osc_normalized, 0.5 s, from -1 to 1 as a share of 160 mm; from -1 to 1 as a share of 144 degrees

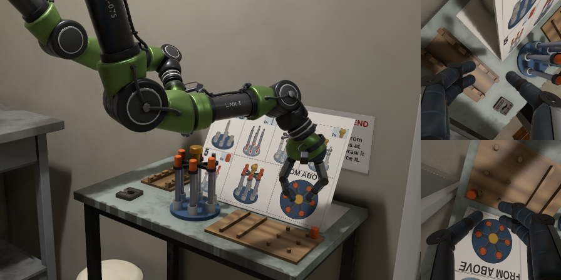R 515 -451 951, -1 2 -100, -48 87 3, 22, tips 0 -20 145, 12 19 147, -12 19 147. L 610 -18 1009, 3 -34 -94, -75 -63 20, 44, tips 0 31 145, 12 -30 147, -12 -30 147. Camera -467 -916 1389, 77 58 -28, 61 -80 3

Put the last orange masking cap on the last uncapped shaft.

[0.027, -0.141, -0.161, -0.003, -0.002, -0.043, 0.66, 0.000, 0.000, 0.000, 0.000, 0.000, 0.000, 0.000, 0.000, 0.000, 0.000, -0.003, 0.000, 0.000, 0.000, 0.000, 0.30, 0.000, 0.000, 0.000, 0.000, 0.000, 0.000, 0.000, 0.000, 0.000]
